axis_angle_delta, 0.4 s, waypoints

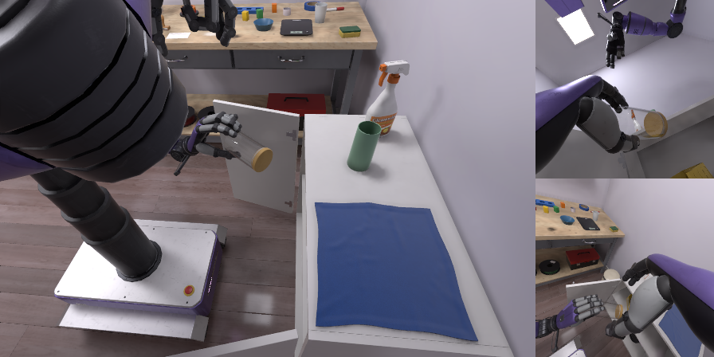R 425 250 1160, -10 13 -99, 83 56 -1, 140, tips 27 -1 218, 42 165 220, 11 165 220, -17 71 116, -37 68 104. L 465 317 745, 97 -24 -3, -3 0 -100, 90, tips 26 -23 218, 37 -138 219, 7 -140 219, -21 -133 213, -48 -156 191. Camera 693 -455 1427, -8 65 -75, 100 8 -4

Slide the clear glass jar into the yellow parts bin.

right position: -0.8 0.2 1.0; rotation: 0.70 0.65 0.31 0.4; gripper: 14.0; thumb: 0.0 0.0 0.0; index: 0.0 0.0 0.0; middle: 0.0 0.0 0.0; ring: 0.0 0.0 -0.1; little: 0.0 0.0 0.0
left position: 0.2 0.3 -1.8; rotation: 0.05 0.61 0.79 1.9; gripper: 7.5; thumb: 0.2 -2.8 -0.4; index: 0.0 1.5 -0.2; middle: 0.0 1.0 -0.2; ring: 0.0 0.0 0.0; little: 0.0 0.0 0.0
